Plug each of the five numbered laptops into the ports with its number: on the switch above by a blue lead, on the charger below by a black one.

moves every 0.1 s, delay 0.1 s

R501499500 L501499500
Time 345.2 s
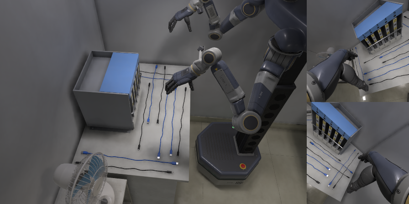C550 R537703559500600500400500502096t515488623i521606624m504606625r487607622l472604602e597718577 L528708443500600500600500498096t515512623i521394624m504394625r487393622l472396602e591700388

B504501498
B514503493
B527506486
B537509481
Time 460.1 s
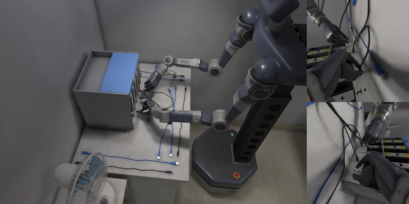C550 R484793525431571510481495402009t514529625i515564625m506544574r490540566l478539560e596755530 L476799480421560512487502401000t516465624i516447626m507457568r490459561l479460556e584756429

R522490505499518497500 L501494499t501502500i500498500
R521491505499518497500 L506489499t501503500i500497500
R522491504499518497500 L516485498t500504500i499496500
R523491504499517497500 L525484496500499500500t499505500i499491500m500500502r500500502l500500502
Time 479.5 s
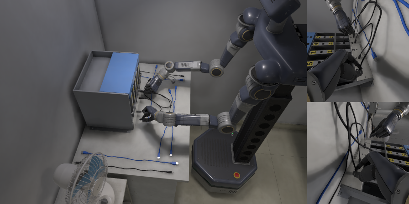C550 R481798522420559508489498401000t517537625i516553626m506545563r490543556l478542551e596755531 L480792460428570500505505400001t515465624i516443626m507456567r490458560l478460553e591758427

R502500499t500517494i503484494
R503500499t499512496i501490496m500500502r499499502l500499501
Rt499501498i499501498m500499507r500498506l501499503
R502500499t499494499i498509499m500500508r500499506l501498507
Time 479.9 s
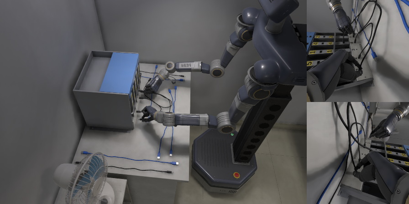C550 R481799522419558509488498401000t516537625i517554626m506545564r490543557l478541551e598756530 L479792461429570500505505400001t515465624i516443626m507456567r490458560l478460553e591758427

Rt499493500i498510500m500500504r500498508l501499505
Rt499493500i498510500m500500502l500499503
Rt500497500i499504500m500500502l500500502
Rt500499500
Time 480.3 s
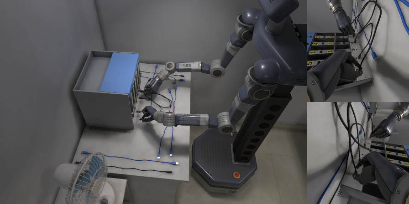C550 R481799521419558509488498401009t515530624i515564625m506544571r490540565l479539557e598756530 L480792460429570500505505400001t515465624i516443626m507456567r490458560l478460553e591758427

R501499500m500500502l500500502
R504494500
R509489499m500500502
R518485498
R523482498m500500501 L502497503500501500500
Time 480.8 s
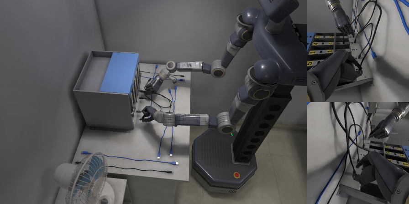C550 R483796521419558509488498401010t515529624i515564625m506544573r490540566l478539559e600757530 L480792461429570500505505400001t515465624i516443626m507456567r490458560l478460553e591758427

R516477503499497497500 L507489516499505503500
R504472509497495493500 L512480531498509507500
R490472509497496492500 L507479535498509507500
R482477505498497493500 L498482530499508506500
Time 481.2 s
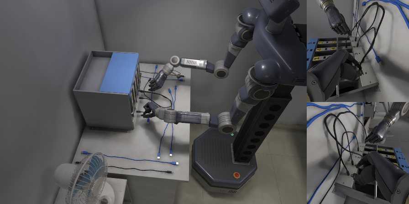C550 R489786522422562504492497400010t515529624i515564625m506544574r490540566l478539559e603758531 L482787468425566504497504400001t515465624i516443626m507456567r490458560l478460553e592758427

R482484500499498494500 L492487521500506505500
R486490498499499496500 L491491513500503503500
R494494499 L496494506
R500497500 L500498501500501501500
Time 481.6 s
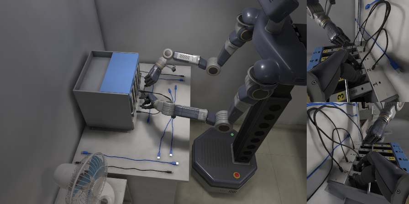C550 R482780523428569500495495400010t515529624i515564625m506544574r490540566l478539559e591753533 L479781478421561510489502401001t515465624i516443626m507456567r490458560l478460553e588757429

L502499500
hold
hold
hold
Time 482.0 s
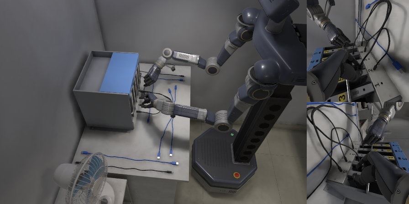C550 R482779523428569500495495400010t515529624i515564625m506544574r490540566l478539559e591753533 L479781479421560511488502401001t515465624i516443626m507456567r490458560l478460553e588757429

hold
hold
L496498500t500491497i501508497m500500499r500500499
L491497501t500490497i501509497
L493498501m500500498r500500498l500499499
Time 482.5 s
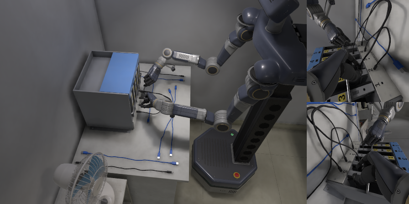C550 R482779523428569500495495400010t515529624i515564625m506544574r490540566l478539559e591753533 L477780479421560511488502401000t515464624i516443626m507456566r490458559l478460553e586756429

hold
Lm500500498
hold
hold
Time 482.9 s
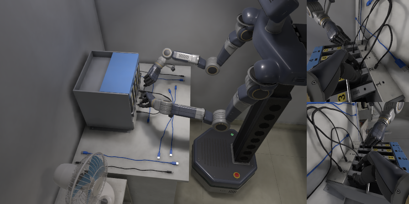C550 R482779523428569500495495400010t515529624i515564625m506544574r490540566l478539559e591753533 L476780479421560511488502401000t514464624i516442626m507456565r490458558l478459552e585756429

hold
L501499499
hold
L499499499
L498499500
L498499500
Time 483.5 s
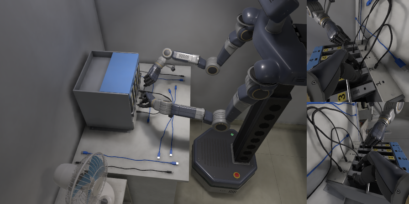C550 R482779523428569500495495400010t515529624i515564625m506544574r490540566l478539559e591753533 L476780479421560511488502401000t514464624i516442626m507456564r490458558l478459552e585756429

L498500501
L498499501
L497498500
L497499500500500500500t501489497i502511497r499499499l500500499
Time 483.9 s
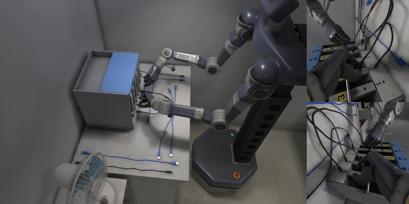C550 R482779523428569500495495400010t515529624i515564625m506544574r490540566l478539559e591753533 L475780479421561511488502401000t515464624i516442626m507456564r490458558l478459552e584756429

L496499500t501487496i502512496m500499499
L496499499500501500500t501486495i503514495r500499499
L496499499t500485495i502516494
L496499499t500484494i503518493r500500499
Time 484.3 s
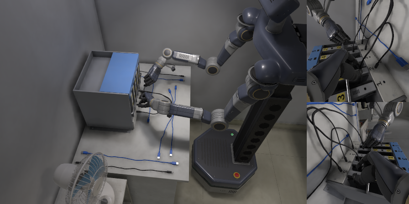C550 R482779523428569500495495400010t515529624i515564625m506544574r490540566l478539559e591753533 L474780479422561512486502401000t516463624i516442626m507455563r490457557l478459551e582755430

Lt500483494
Lm500500499
hold
hold
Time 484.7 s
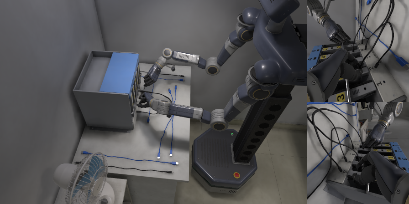C550 R482779523428569500495495400010t515529624i515564625m506544574r490540566l478539559e590753533 L474780479422561512486502401000t516463624i517443626m507455563r490457556l478459551e582755430

L500499499
L502499500t499487496i501514495
L502500500t500496499i500505499
L502500500500501500500t500501500i500499500
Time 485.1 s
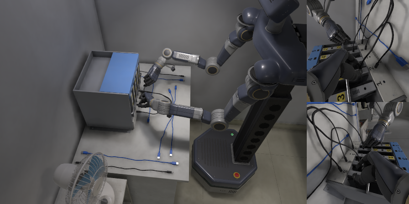C550 R481779523428569500495495400010t515529624i515564625m506544574r490540566l478539559e590753533 L474780479421561512487502401000t516464624i517443626m507455562r490457556l478459551e582755429

Lt501502500i501498500
Lt500503500i500497500
Lt500504500i500496500
Lt500505500i499495499m500501505r500501502l500500501
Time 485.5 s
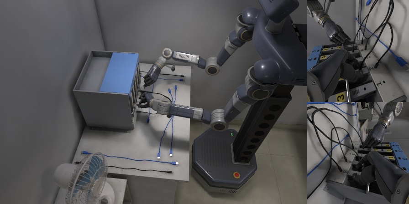C550 R481779523428569500495495400010t515529624i515564625m506544574r490540566l478539559e591753533 L474780479422561512486502401005t516467624i517439627m507455562r490457556l478459551e582755429

Lt499503500i498497499m500502507r500502506l501502506
Lm499501508r500501504l500501504
Lm499500503r500501503l500501502
Lm500500502r500500502l500500502
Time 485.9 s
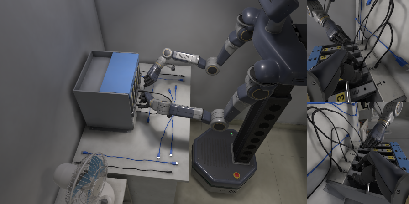C550 R482779523428569500495495400010t515529624i515564625m506544574r490540566l478539559e591753533 L475780479422561513486502401009t515470624i516436626m506456570r490459561l478460556e582755429

L504500500500499500500m500500502
L507500500r500500502
L508501500500499500500m500500502r500500502l501500502
L507500500500498500500m500500502r500500502
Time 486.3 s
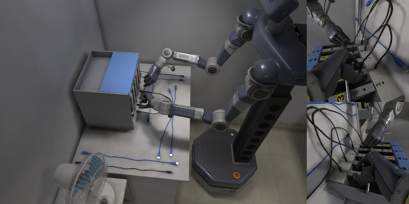C550 R482779523428569500495495400010t515529624i515564625m506544574r490540566l478539559e591753533 L476781479422561512487502401009t515470625i515436626m506456572r490459563l478460557e584756429

L505500500i500501500m500500502r500500502
Ll500500501
Lr500501501
hold
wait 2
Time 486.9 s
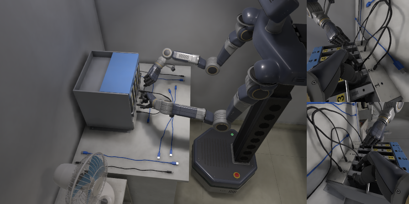C550 R482779523428569500495495400010t515529624i515564625m506544574r490540566l478539559e591753533 L478781479422561510488502401009t515470625i516436626m506457574r490460566l478460559e586756429

L500500500
hold
L500500500
hold
L501499499
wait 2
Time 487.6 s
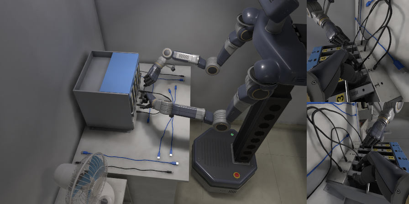C550 R482779523428569500495495400010t515529624i515564625m506544574r490540566l478539559e591753533 L477781479422561510488502401009t515470625i516436626m506457574r490460566l478460559e586756429

hold
Lt500495500i500506500
hold
Lt500495500i501507500
Lt500495500i501507500
Lt500495500i501507500
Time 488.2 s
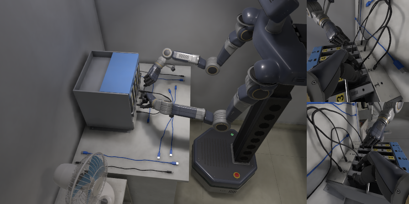C550 R482779523428569500495495400010t515529624i515564625m506544574r490540566l478539559e591753533 L477781479422561510488502401001t515465625i516443626m506457574r490460566l478460559e586756429

Lt500497500i500502499
Lt500494498i501508497
Lt501490496i502509496m500500497r500500497l501500498
L499498500t501486496i502509497
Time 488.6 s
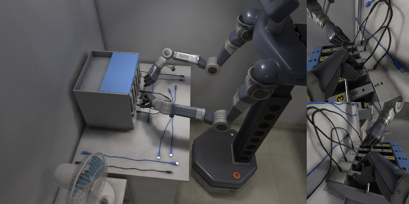C550 R482779523428569500495495400010t515529624i515564625m506544574r490540566l478539559e591753533 L477781479422561510488502401000t515465625i516447626m506457574r490460566l478460559e586756429

L497497500t501486496i502511496m500500497r500500497l501499497
L496496499t500485496i501511496m500500497r500500497
L494496499500500501500t500482495i501513495m500500497l501500498
L492497499t500480494i502515494m500500497r500500497l500500498
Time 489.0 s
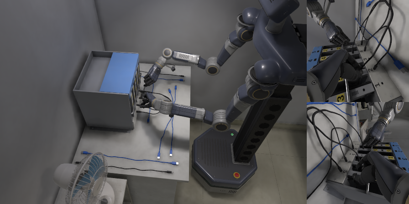C550 R482779523428569500495495400010t515529624i515564625m506544574r490540566l478539559e591753533 L477781479422561511488502401000t516466625i517450625m506456570r490460562l479460556e585756429

L491497499t501477493i503516494m500500497l500500498
L489497500t501475492i503517493m500500497r500499497l500500498
L489497500t500473491i501518492m500500497l500499498
L488495500t500472490i503519491m500500497r500499498l500499498
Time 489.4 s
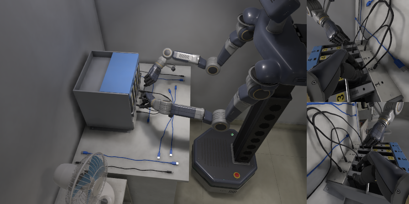C550 R482779523428569500495495400010t515529624i515564625m506544574r490540566l478539559e590753533 L476781479422562511488502401000t517467626i518452625m506456566r490460559l479460554e584756429

L488495499t500471490m500499498r500499498l500499498
hold
hold
Lm500499499r499498499
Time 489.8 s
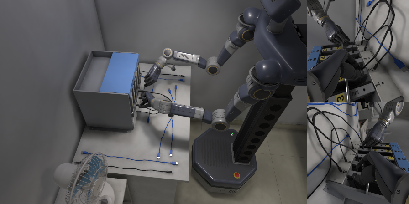C550 R482779523427569500495495400010t515529624i515564625m506544574r490540566l478539559e590753533 L476781479423562511488502401000t518468626i518453624m506456563r490459556l478458551e583755430

hold
hold
L492495499
L494494500
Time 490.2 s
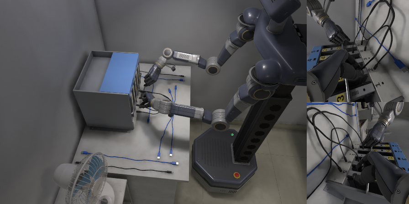C550 R482779523427569500495495400010t515529624i515564625m506544574r490540566l478539559e590753533 L476781479423562511488502401000t518468626i518452625m506455563r490457556l478458551e583755430

L493496500
L491496500
L489496500
L487496500
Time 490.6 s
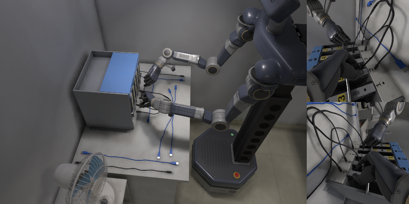C550 R482779523428569500495495400010t515529624i515564625m506544574r490540566l478539559e590753533 L476780480422562511488502401000t518467626i517451625m506455563r490457556l478458551e583756430

hold
L490497499t497478493i502515494m500500501
L490497498t497484495i501509496m500501502r500500501l501500501
Lm500501504r500501503l501501502
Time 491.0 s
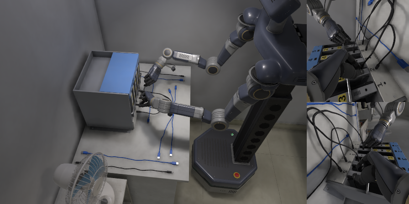C550 R482779523428569500495495400010t515529624i515564625m506544574r490540566l478539559e590753533 L475779480422562511488502401000t520466626i519450625m506455563r490457556l478458551e582755430

L491498497
L491498497t496485496m500501503r500501503l500501503
hold
L491499498
L491498499
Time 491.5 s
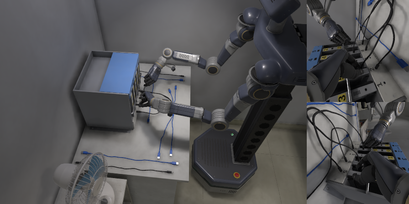C550 R482779523428569500495495400010t515529624i515564625m506544574r490540566l478539559e590753533 L475780480422562511487502401000t519465626i517449625m506457567r490458560l478460555e582755430

hold
Lm500500501r500500501
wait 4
L497499499
L502500500i502510497m500500501
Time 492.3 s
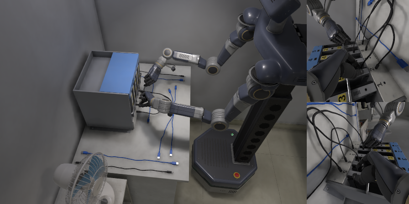C550 R482779523428569500495495400010t515529624i515564625m506544574r490540566l478539559e590753533 L476780480422562511488502401000t519465626i517448625m506457568r490458561l478460555e582755430

L503500501t497491497i501506498m500500502r500501501l501500501
Lt498499498i500496500m500500504r500500502l501501503
Lt498504498i499489500m500500505r500499503
L501499500t498504498i498486500r500500502l500501503
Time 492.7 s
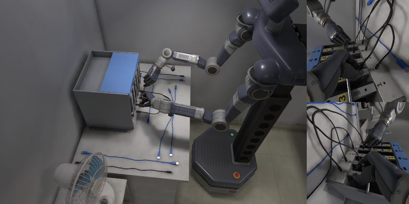C550 R481779523428569500495495400010t515529624i515564625m506544574r490540566l478539559e590753533 L476780480421561510488502401000t517467626i517448626m506457571r490459562l479460557e584756429

Lt498504498i498488498r500500502
Lt499503499i499495499
Lt500501500i500499500r500501501
L502498499t500500501r500501501
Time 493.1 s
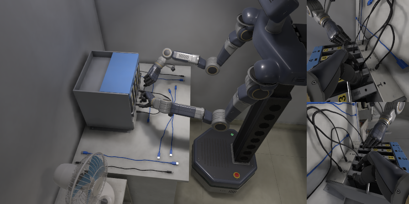C550 R481779523428569500495495400010t515529624i515564625m506544574r490540566l478539559e591753533 L476780480421561511488502401010t515471623i515435625m506457574r490459565l478461559e584756429

L505494499
L509489499
L517486498
R502499500500502500500 L522485497
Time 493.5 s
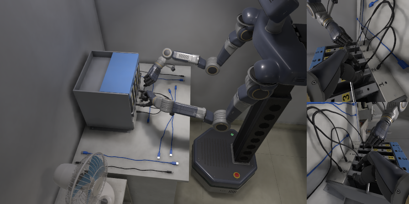C550 R482779523428569500495495400010t515529624i515564625m506544574r490540566l478539559e591753533 L480776479421561510488502401010t515471624i515436625m506457574r490460566l478461559e587757429

R505497504500508498500 L513490497500501500500
R509495507500514496500 L499497497500502499500
R510495509500517495500 L493500498
R510496509499518496500 L494499498500501499500
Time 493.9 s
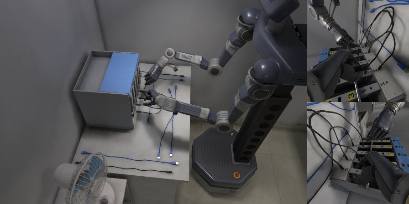C550 R484778526431572511480495402010t515529624i515564625m506544574r490540566l478539559e594755532 L482773478422561512486502401009t515471624i515436625m506457574r490460566l478461559e589757428

R509496509499518497500 L497498498500501499500
R508496509499518496500 L499498498500501498500
R507496509499518496500 L499498499
R506498509499518497500 L498498499501500499500
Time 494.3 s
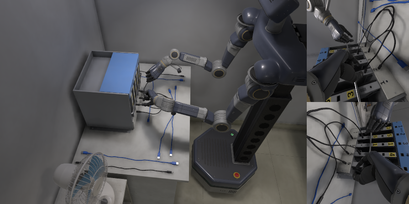C550 R488777531441576527453496412010t515529624i515564625m506544574r490540566l478539559e600757530 L480773478424563513485502401009t515471624i515436625m506457574r490460566l478461559e586756428

R506499509499518498500
R505499509499518498500 L499499499500500498500
R504500509498518498500 L499499500500501498500
R503500510498518498500 L499499500
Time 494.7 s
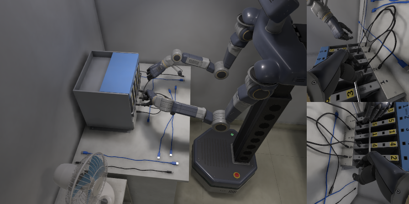C550 R490776535454579541431497428010t515529624i515564625m506544574r490540566l478539559e603758528 L480773478425565514485503401009t515471624i515436625m506457574r490460566l478461559e584756429

R503501510499518498500 L499499500500500499500
R503501510499518499500 L498499500500500498500
R502502510499518499500 L498499500500501498500
R500503510499519499500 L499499500
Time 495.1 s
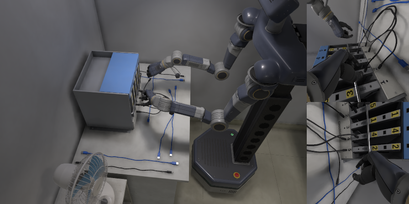C550 R492777541470581551412497453010t515529624i515564625m506544574r490540566l478539559e603758526 L478773478427567514484504401009t515471624i515436625m506457574r490460566l478461559e581755429

R499504510499519499500 L498499500501501499500
R498504509500518499500 L498499500
R496504507500518500500e486495489 L498499500500500499500
R494504506500518500500 L499500500500500498500
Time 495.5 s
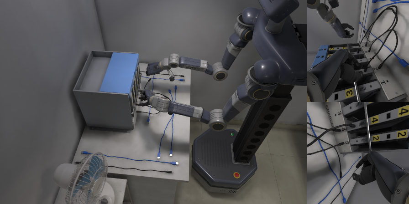C550 R491779545485582556403498477010t515529624i515564625m506544574r490540566l478539559e600757524 L477773478428568516483505402009t515471624i515436625m506457574r490460566l478461559e580754429

R493504503500516500500 L499500500
R492504501500514500500 L498500499500500499500
R493503499500511500500
R495501499500507500500 L500500500
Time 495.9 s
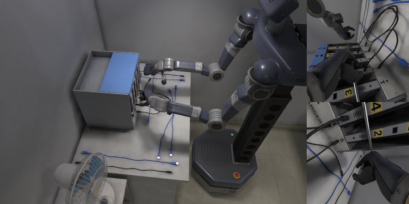C550 R488782546498582557400498500010t515529624i515564625m506544574r490540566l478539559e593753520 L476773478430569516483505402009t515471624i515436625m506457574r490460566l478461559e578754429

R498500499500503500500 L501499500500501500500
L501499500
R501499500
hold
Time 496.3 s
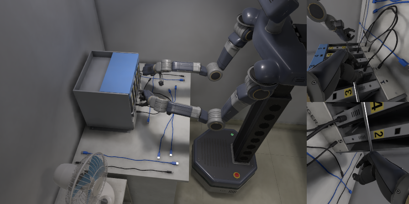C550 R487782546501582557400498505010t515529624i515564625m506544574r490540566l478539559e590752518 L476773477430569516482505402009t515471624i515436625m506457574r490460566l478461559e578753429

hold
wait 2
R507498504500504500500
R512498508499508500500
R512498512499512500500
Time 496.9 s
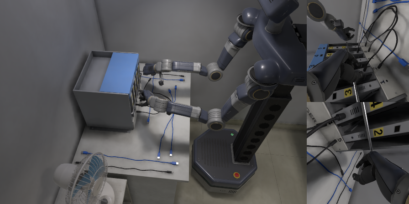C550 R489782547504582557400498509010t515529624i515564625m506544574r490540566l478539559e590752518 L476773477430569516482505402009t515471624i515436625m506457574r490460566l478461559e577753429

R509499515499515500500
R500500517500516500500
R493500516501515500500
R489500514501514500500
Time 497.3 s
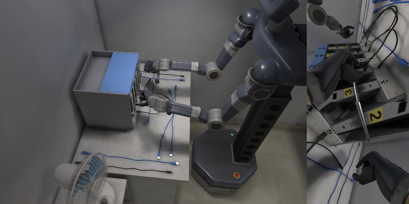C550 R491782554516582554405498531010t515529624i515564625m506544574r490540566l478539559e587750518 L476773477430569516482505402009t515471624i515436625m506457574r490460566l478461559e577753429

R489500513501512500500
R492499510500509500500
R496499507500506500500
R499499503
